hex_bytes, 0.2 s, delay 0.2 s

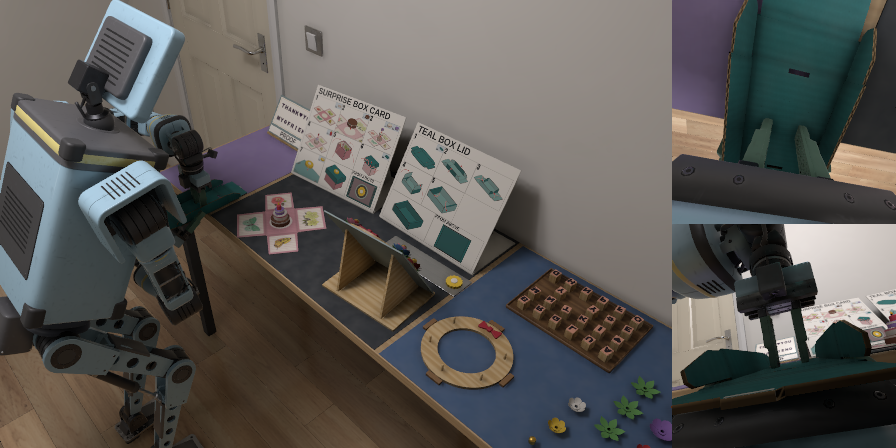R -483 1102 1505, 62 -53 58, 68 -1 -74, 110. L -455 1101 1526, 1 100 1, 66 0 -75, 30. Base. Camera 1917, -2 62 79, 100 3 0

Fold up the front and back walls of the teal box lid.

7FB809805800800800174800800800800800800B9B800800800
